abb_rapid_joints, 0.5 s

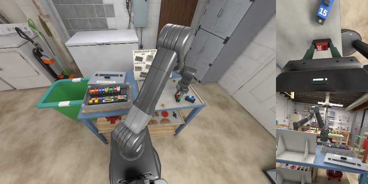R joints 50 46 80 0 54 -128, 352 -453 65, 0 0 -100, -98 22 0, 53. Torso joints 457. Camera -91 -17 667, 66 -12 -74, -18 -98 0
MoveAbsJ [50.2,45.7,80.5,0.0,53.9,-127.8], vmax, fine, tool0;
g_MoveTo 53.3;
Set_torso [456.9];

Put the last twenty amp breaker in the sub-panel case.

MoveAbsJ [50.3,46.3,80.5,0.0,53.5,-127.8], vmax, fine, tool0;
g_MoveTo 13.3;
